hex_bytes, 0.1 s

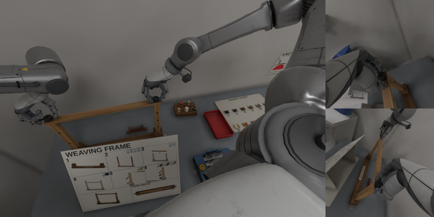R -29 427 426, -1 100 0, -100 -1 3, 22, tips 15 31 133, 27 68 135, 7 70 135, -11 46 60. L -435 427 327, 0 100 -1, 90 0 43, 35, tips 14 -25 134, 25 -76 135, 7 -76 135, -11 -43 71. Base. Head -34 49. Camera 735, 0 75 66, 100 0 0

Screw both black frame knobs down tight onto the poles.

800800800800800800EEC80080080080080080080080080080080080080180280E8047FF834BF0800800800800800800800800800800800800800800800800800
